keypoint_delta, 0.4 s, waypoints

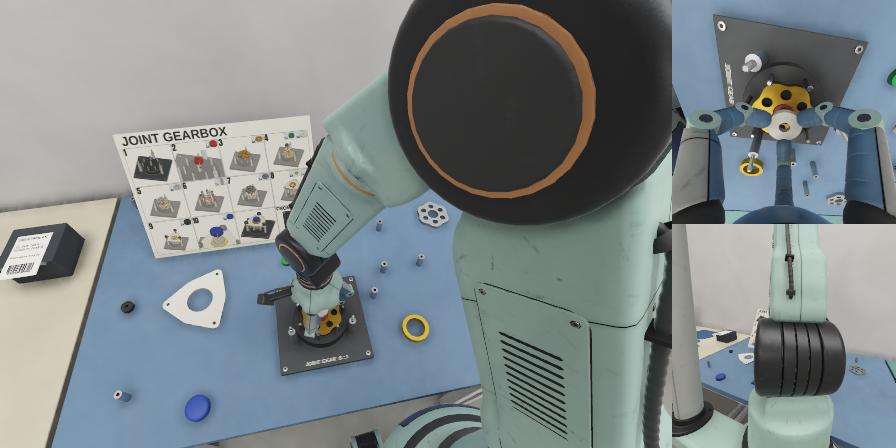R -34 626 254, 1 100 1, 20 -1 98, 32, tips 0 -24 132, 21 11 132, -20 12 131. Base. Camera 700, 0 80 60, 100 0 0

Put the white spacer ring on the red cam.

R501502500503499515497500486t500510495i486490490m513492491 B500500500
